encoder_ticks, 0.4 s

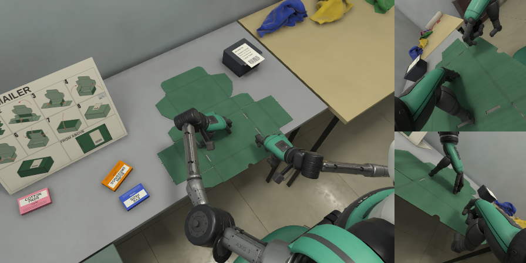R joints 16 24 -54 120 -21 -77 60, 420 -24 817, 26 1 -96, 96 1 26, 30, tips 16 16 107, 16 78 107, 6 44 74, -10 40 66, -21 39 60. L joints 57 23 -50 60 85 -73 -71, 560 84 814, 2 -3 -100, -1 100 -3, 96, tips 15 14 122, 21 -106 124, 3 -111 125, -13 -107 122, -28 -104 102. Torso joints 268. Base. Camera 124 456 1777, 44 -29 -85, -52 -85 2
2229,2327,1430,3415,1806,1171,2732,30,16,16,107,16,78,107,6,44,74,-10,40,66,-21,39,60,2696,2307,1475,2732,3016,1218,1242,96,15,14,122,21,-106,124,3,-111,125,-13,-107,122,-28,-104,102,268,0,0,2048

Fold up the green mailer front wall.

2202,2335,1409,3364,1716,1247,2799,30,16,16,107,16,78,107,6,44,74,-10,40,65,-21,39,59,2694,2291,1467,2693,3011,1223,1224,93,14,2,125,21,-106,124,1,-107,127,-13,-107,122,-28,-104,102,267,0,0,2048
